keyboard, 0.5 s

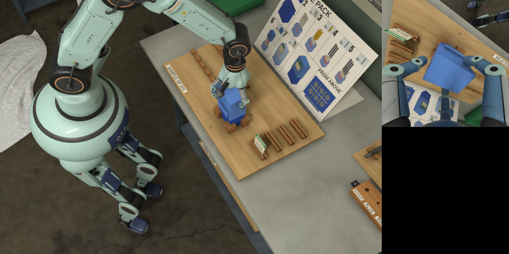R 68 1104 777, -1 100 -1, -48 0 88, 80, tips 0 -48 146, 42 24 146, -42 24 147. Base. Camera 2067, -5 86 52, 100 6 0

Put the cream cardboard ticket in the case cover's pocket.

> r26
